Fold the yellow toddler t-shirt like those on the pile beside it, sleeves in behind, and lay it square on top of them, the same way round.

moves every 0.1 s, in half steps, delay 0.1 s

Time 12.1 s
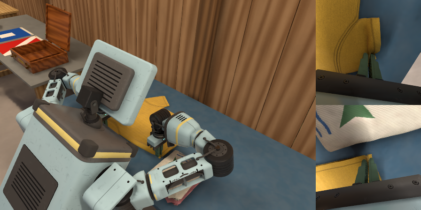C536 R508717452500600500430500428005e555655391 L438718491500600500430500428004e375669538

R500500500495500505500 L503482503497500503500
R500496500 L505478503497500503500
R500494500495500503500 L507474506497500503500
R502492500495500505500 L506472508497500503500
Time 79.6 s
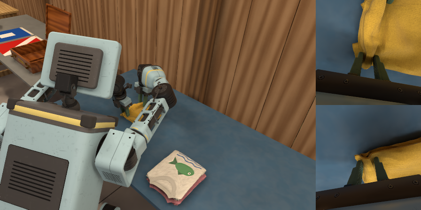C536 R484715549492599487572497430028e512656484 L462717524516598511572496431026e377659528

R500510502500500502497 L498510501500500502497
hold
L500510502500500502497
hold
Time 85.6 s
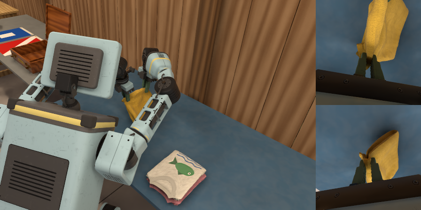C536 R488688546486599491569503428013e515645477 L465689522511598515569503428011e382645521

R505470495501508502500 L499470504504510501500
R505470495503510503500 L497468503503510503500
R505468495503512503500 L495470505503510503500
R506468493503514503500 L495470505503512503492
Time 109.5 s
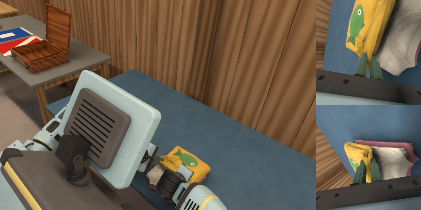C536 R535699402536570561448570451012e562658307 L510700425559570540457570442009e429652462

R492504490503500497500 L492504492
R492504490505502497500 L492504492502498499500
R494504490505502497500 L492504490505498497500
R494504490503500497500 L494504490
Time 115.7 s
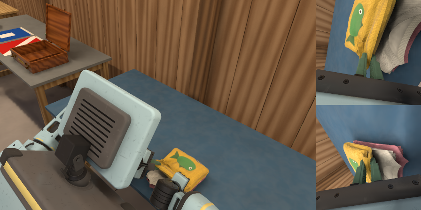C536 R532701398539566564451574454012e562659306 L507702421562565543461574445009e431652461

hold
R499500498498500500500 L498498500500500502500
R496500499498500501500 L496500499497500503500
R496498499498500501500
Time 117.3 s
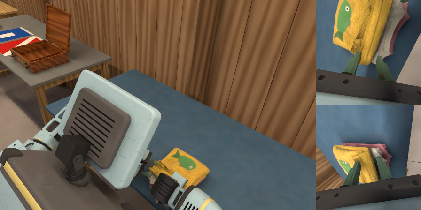C536 R526701392529580553442559443040e561656305 L501702415552580531450558436040e429652462

R485500486489498510500 L487500485489502510500
R485500486489500510500 L487500485489502510500
R485500484490498508500 L485502484489500510500
R487500485490498508500 L485500484492500508500
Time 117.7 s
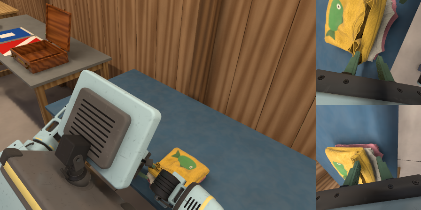C536 R523701389522586547439549438040e561654305 L498702412546585524445549432040e429653463

R487500485490500508500 L487500485492502508500
R487500485490500508500 L487500485490502508500
R487500485490500508500 L487500487490500508500
R489498487490498508500 L489498487492502508500
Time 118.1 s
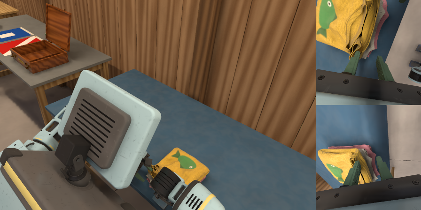C536 R520701386516590540436541435040e561654304 L495702408541590517442540429040e429653463

R488496489492498508500 L489496487492502508500e498496500
R488492489492500508500 L488492489492502508500e496492499
R490488489490500508500 L488488489492500508500
R492484490490500506500e503504505 L490484489492500508500
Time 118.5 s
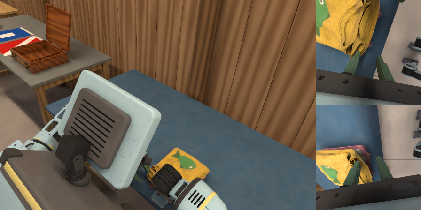C536 R517700383510593534434532432040e560653304 L492701406535593511439532428040e428653463

R492480492492500506500e502506507 L494480492492502508500
R495480495492500506500 L495478495492502506500
R499478498492498506500 L497478497492500506500
R500476500495498505500 L500478500494500507500
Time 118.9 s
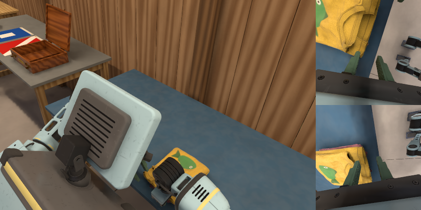C536 R516695381505596528433525430040e560653306 L491696404530595505437524427040e428652463

R500476500495500505500 L500476500495502505500
R500476500495500505500 L500474500495502505500
R498474501495500505500 L500474502495500505500
R500474502495500503500 L500474500495500503500
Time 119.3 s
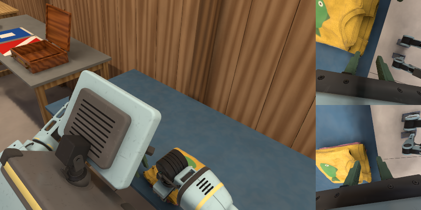C536 R516690381501597524433519428040e560651306 L491691404526597501435518426040e428651463

R500474500495500503500 L500474500497500503500
R500474500e501504513 L500474500497500503500
R502476500498500501500 L500478500
R500488500 L502488500498500501500
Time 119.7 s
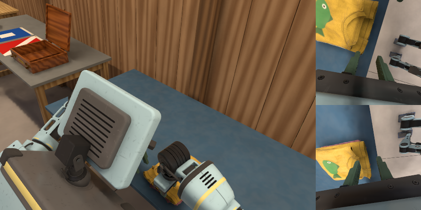C536 R515684381499598522433516428040e560650309 L491685404524597498435514426040e427649462

R500496500500500502500 L500496500
hold
R500500500
hold
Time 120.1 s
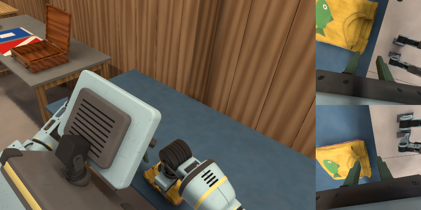C536 R516683381498598521432514428040e560650309 L491684404523597497435513426040e427648462

hold
hold
R500502502
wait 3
R507500506 L507500506
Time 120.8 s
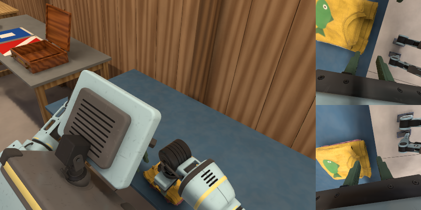C536 R515683382498598521432514428040e560650309 L491684404523597497435513426040e427648462

R513500513498500501500 L513500513500500502500
R516502518 L516502518497500503500
R518502519497498503500 L518504519
R520502521495498503500 L520504521498500501500
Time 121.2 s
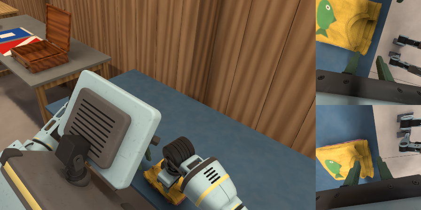C536 R518683384497598520432513427040e560651311 L494684407522598496434511425040e428649462

R521504524495500503500 L522504522497502503500
R523508526497500503500 L523506526497502503500e502504500
R525508526497500503500 L525508526497500503500
R525508526497500503500 L525510526495500503500
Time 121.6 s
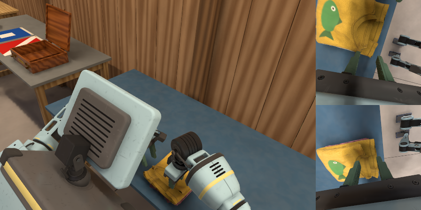C536 R523684390494598517433508427040e560653314 L499685412520598494434508426040e429651462

R525512526497500503500 L525512526495500503500
R525514526497500503500 L525514526497500503500
R525514524496498501500 L525514524497500503500
R525518524496498501500 L525518526497500503500
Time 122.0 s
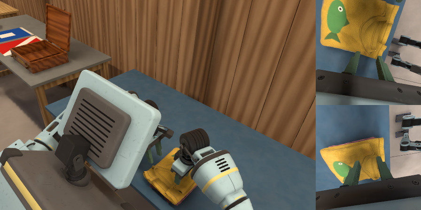C536 R529687395491599514433504426040e560655318 L504688418517598490433504426040e431654462

R525522526497500503500 L525522526498500501500
R525526526 L525526526498500501500
R523530524498500501500 L523530524498500501500
R518530519498500501500 L518530519
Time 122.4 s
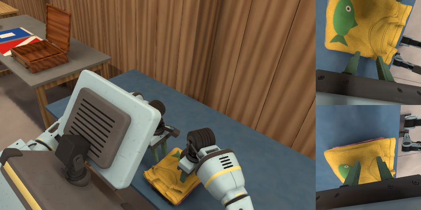C536 R534692401490599511433502426040e560658322 L510693424515598488433501426040e433658462

R511530513e501510502 L511530513500500502500
R505526505e502506500 L507526506e502508500
R501522502500500500500e502508499 L504524501e500508502
R502522500 L500520500e497508503
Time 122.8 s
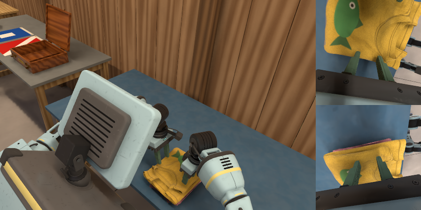C536 R536698403489599510433500426040e560660324 L512699426514598488433500426040e434662462

R502520500 L500522502
R500518500 L502518500
R500516500 L500516500
R500514500 L500514500
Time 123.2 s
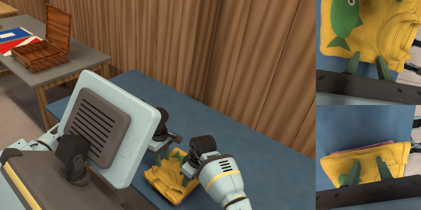C536 R537703403489599510433500426040e561662324 L512704426514598488433500426040e434664462

R500514500 L500514502
R500512500 L500512500
R500508500 L500508500
R500504500 L500504500
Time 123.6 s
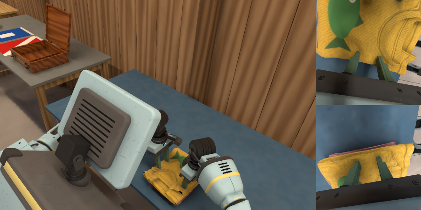C536 R537705404489599510433500426039e561664324 L512706426514598488433500426040e434665463

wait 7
R498502500 L498502500
R497502497 L497502497
R495500495 L497500495
R495500495 L495500495
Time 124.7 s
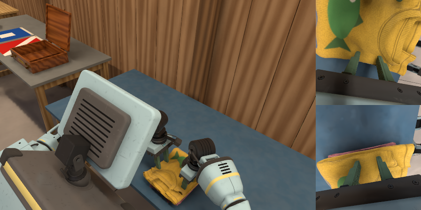C536 R536706403489599510433500426039e561664324 L512707426514598488433500426040e434666463

R493500494 L494500492
R493500494 L494502492
R495500495 L495500495
R497500495 L497500497
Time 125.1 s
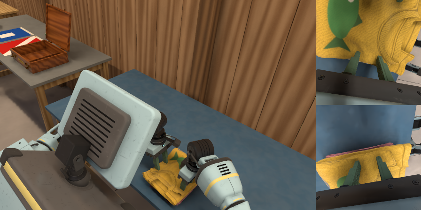C536 R535706402489599510433500426040e561664323 L510707425514598488433500426040e433666463

hold
hold
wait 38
R499500498 L499500498
R497502497 L497500495
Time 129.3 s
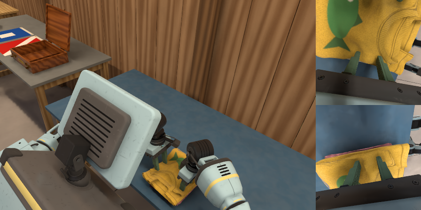C536 R535706401489599510433500426040e561664322 L510707424514598488433500426040e433666463

R495502495 L495500495
R494502492 L495500495
R494500492 L495500495
R493500494 L495500495
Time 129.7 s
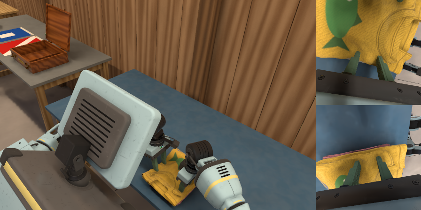C536 R534706400489599510433500426040e562664322 L509707423514598488433500426040e433666464

R493502494 L495502495
R493502494 L495502495
R495502495 L495500495
R497500495 L497500497
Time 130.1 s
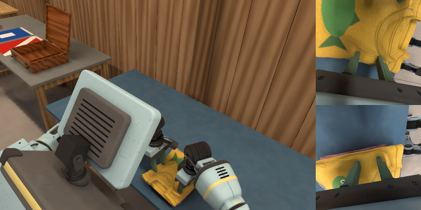C536 R532706399489599510433500426040e562664321 L508707422514598488433500426040e432666464

L499500498
hold
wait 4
R498502500 L498500500
R497502497 L497500497
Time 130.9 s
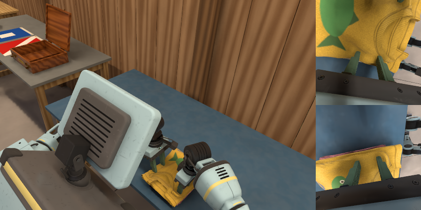C536 R532706399489599510433500426040e562664320 L508707421514598488433500426040e432666464

R497500497 L497500497
R497498497 L497500497
R497498497 L497498497
R497496495 L497496497
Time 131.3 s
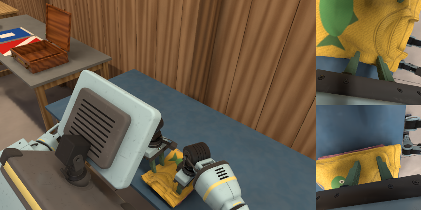C536 R531706398489599510433500426040e562664320 L507707421514598488433500426040e432666464

R499488498500500502500 L497488497
R499478498 L497480497500502500500e496482499
R498468500 L499470498
R498464500 L499464498
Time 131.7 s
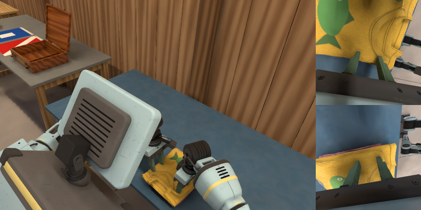C536 R531702397488599510433500426040e562663320 L506703420514598488433500426040e432664464

R499464498 L497462497
R499462498 L497464497500500498500
R497462497502500499500 L495462495
R497462497e495476497 L495462495500500498500
